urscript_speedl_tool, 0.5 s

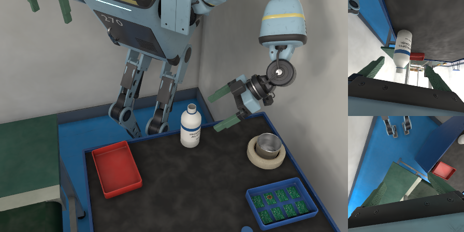R -337 472 821, 0 100 0, 87 0 -49, 110. L 121 686 645, -78 62 -9, 6 -6 -100, 110. Camera 1699, 0 74 68, 100 0 0

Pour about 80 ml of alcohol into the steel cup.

speedl(in_tool([0.000, 0.000, 0.000, 0.00, 0.00, 0.00]), a=5) # right
rq_move(0) # right
speedl(in_tool([0.003, -0.019, -0.006, 0.09, 0.00, -0.03]), a=5) # left
rq_move(1) # left
